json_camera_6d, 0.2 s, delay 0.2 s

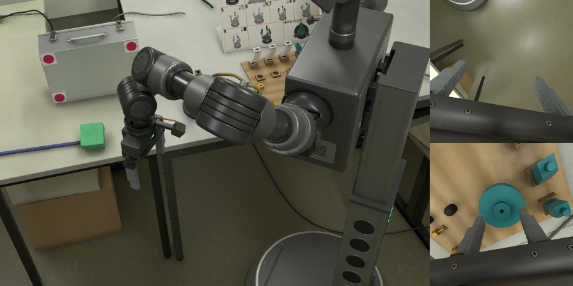R 449 -362 2323, 4 70 71, 2 -71 70, 56. L -155 53 1371, 3 70 71, -42 66 -63, 110. Base. Camera 1494, -3 -70 -71
{"right": {"position": [0.449, -0.362, 2.323], "rotation": [-0.999, 0.011, 0.044, 0.024, -0.710, 0.703], "gripper": 0.056}, "left": {"position": [-0.155, 0.053, 1.371], "rotation": [0.907, 0.280, -0.315, -0.420, 0.657, -0.625], "gripper": 0.110}, "base": [0.000, 0.000, 0.000]}

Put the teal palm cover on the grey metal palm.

{"right": {"position": [0.450, -0.358, 2.327], "rotation": [-0.999, 0.009, 0.045, 0.026, -0.712, 0.702], "gripper": 0.056}, "left": {"position": [-0.155, 0.053, 1.371], "rotation": [0.907, 0.280, -0.315, -0.420, 0.657, -0.625], "gripper": 0.110}, "base": [0.000, 0.000, 0.000]}
